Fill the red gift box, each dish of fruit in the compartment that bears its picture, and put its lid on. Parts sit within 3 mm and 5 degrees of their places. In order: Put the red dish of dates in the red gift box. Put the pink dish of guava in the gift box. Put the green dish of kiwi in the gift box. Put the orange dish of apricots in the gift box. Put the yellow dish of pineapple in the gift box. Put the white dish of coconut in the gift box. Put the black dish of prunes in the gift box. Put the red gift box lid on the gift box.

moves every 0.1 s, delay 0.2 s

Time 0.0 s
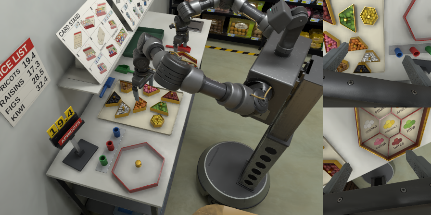C552 R529750565500600500554500584110e588664573 L477726454500600500446500416110e508643401

hold
B500500498
B500500491
B500500482
B500500472
R502500502 L501499503 B500500464
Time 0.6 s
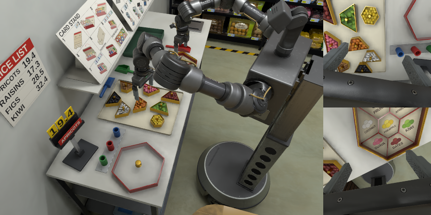C552 R530750567500600500555500584110e589664573 L477726456500600500445500416110e508643402

B500500456
B500500449
R501500501 B500500441
L501500501 B500500436
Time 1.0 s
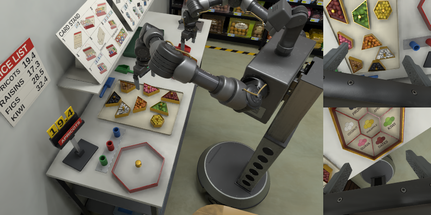C552 R544750579500600500564500577110e601664578 L479726475500600500436500423110e503643416

B500500430
B500500426
B500500421
B500500419
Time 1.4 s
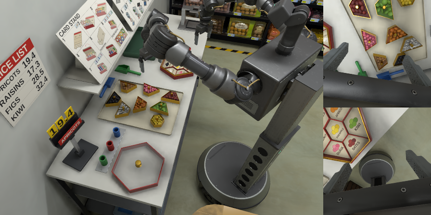C552 R571750595500600500578500563110e626664583 L486726506500600500422500437110e499643442

L501499500 B500500418
B500500417
B500500416
B500500417
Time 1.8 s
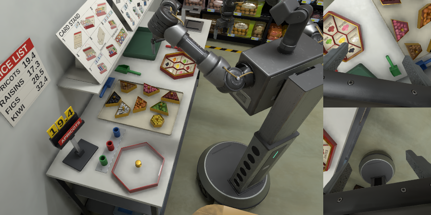C552 R607750607500600500591500542110e657664583 L504726541500600500409500458110e501643476

B500500420
B500500425
B500500428
B500500433
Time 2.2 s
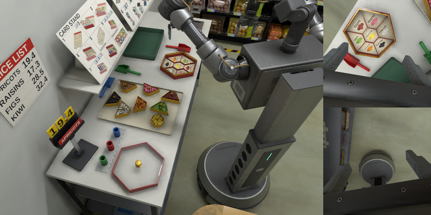C552 R646750611500600500598500519110e688664574 L529726572500600500402500481110e511643509

B500500439
B500500445
L499500499 B500500454
B500500461
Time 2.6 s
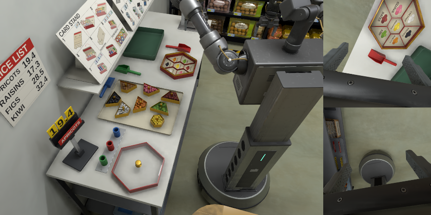C552 R676750606500600500600500500110e712664562 L555726591500600500400500500110e525643534

B500500469
R498499500 B500500478
B500500487
R498500500 L498500499 B501500495
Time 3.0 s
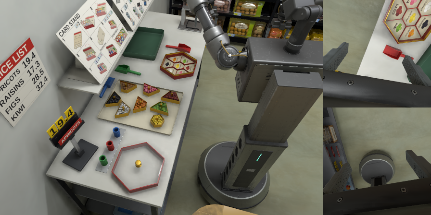C552 R693750601500600500599500489110e725664552 L570726599500600500401500511110e535643547

B507500499
B516500501
B526500501
B536500501
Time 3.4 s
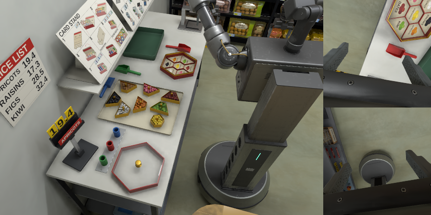C552 R695749602500600500599500487110e727665551 L572725601500600500401500513110e537643551

B545500501
B553500501
B558500501
B562500501
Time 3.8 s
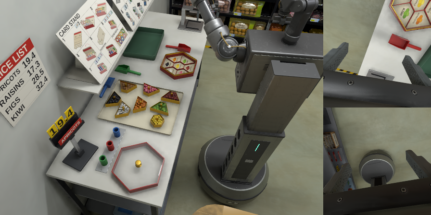C552 R697750619500600500599500488110e728665566 L574725617500600500401500513110e539643564

B565500501
B567500501
B566500501
B563500501
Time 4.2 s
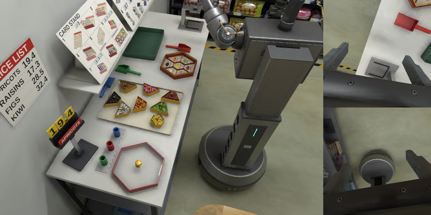C552 R699750645500600500599500488110e731665592 L577726644500600500401500512110e542643590

B559500501
B555500501
B549500500
B540500500
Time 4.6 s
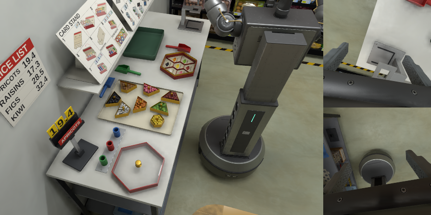C552 R702750672500600500599500488110e734665619 L580726671500600500401500512110e545643617

B531500500
B521500500
B510500500
B502500503
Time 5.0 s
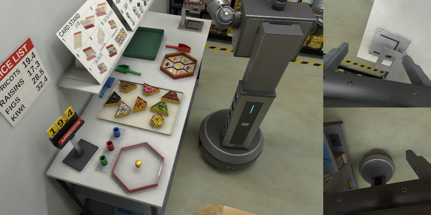C552 R704750689500600500599500488110e737665637 L581726687500600500401500512110e547643635

B499500508
B500500516
B500500525
R498501502 L498501502 B500500533
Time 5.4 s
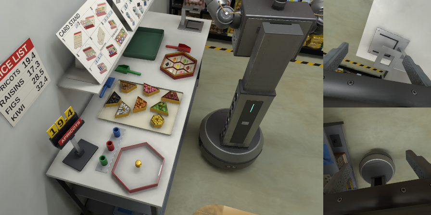C552 R702750690500600500599500490110e736665640 L580725686500600500401500510110e546643636

B500500541
R498499499 B500500547
L499499498 B500500554
B500500560
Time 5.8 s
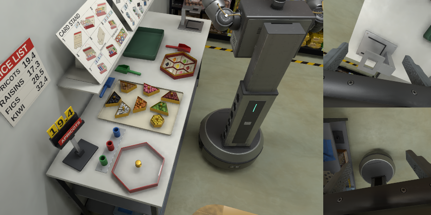C552 R686750695500600500600500500110e726665648 L564726679500600500400500500110e538643626

R499500500 B500500566
B500500570
L499500499 B500500574
B500500579
